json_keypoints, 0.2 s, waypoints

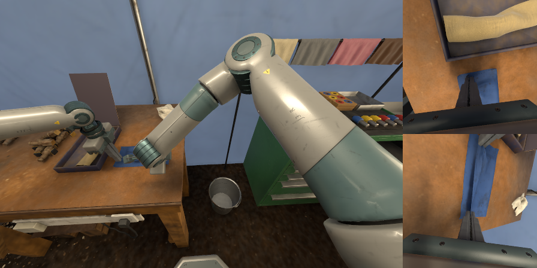R 547 147 77, 57 7 -82, 82 0 57, 2. L 562 363 72, 6 -7 -100, 100 0 6, 2. Base. Head -3 42. Camera 139 -1 591, 74 -4 -67, -5 -100 0
{"right": {"points": [479.0, 138.0, 175.4, 538.3, 146.9, 70.9, 556.3, 146.8, 83.4]}, "left": {"points": [554.2, 371.6, 191.5, 572.8, 363.0, 72.8, 550.9, 363.0, 71.4]}, "base": [0.0, 0.0, 0.000], "head": [-0.053, 0.734]}

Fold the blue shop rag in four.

{"right": {"points": [479.0, 138.0, 175.4, 530.9, 146.8, 65.7, 563.7, 146.7, 88.5]}, "left": {"points": [554.4, 371.8, 191.2, 592.8, 363.1, 73.7, 530.9, 363.1, 69.8]}, "base": [0.0, -0.1, 0.000]}
